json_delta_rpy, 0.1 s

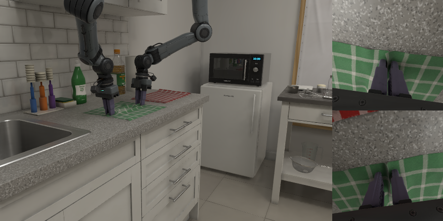R 257 -79 925, 1 15 -99, -100 5 0, 19. L 269 153 925, -1 -15 -99, 100 -6 0, 10. Base. Camera -479 1092 1220, 43 -87 -24, -89 -45 1

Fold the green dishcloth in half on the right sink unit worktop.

{"right": {"position": {"x": 0.4, "y": -0.2, "z": 0.0}, "rotation": {"roll": 0.1, "pitch": 0.2, "yaw": 0.0}, "grip": 0.11}, "left": {"rotation": {"roll": 0.2, "pitch": 0.0, "yaw": -0.1}, "grip": 0.05}}
